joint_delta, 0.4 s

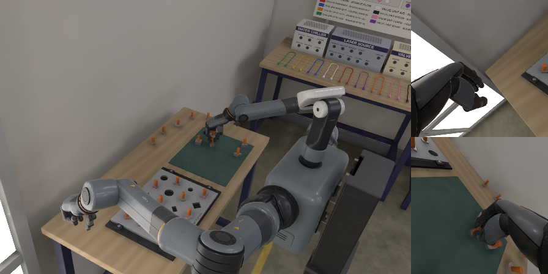R joints 36 91 -51 115 80 -38 10, 562 -326 43, 0 -1 -100, 88 48 -1, 5, tips 17 35 123, 24 57 125, 6 56 124, -13 40 65. L joints 50 119 -57 120 94 -41 26, 522 456 187, 0 0 -100, -100 0 0, 23, tips 17 -27 124, 25 -66 125, 6 -66 124, -13 -40 66. Torso joints 635. Base. Camera -109 901 1043, 41 -71 -58, -82 -56 10

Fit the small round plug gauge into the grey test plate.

R522524526518560468466495t500507499i500496498m500496499r500500496 L500500500500501501499500t500500500i500500501m500500500r500500500 B500500500
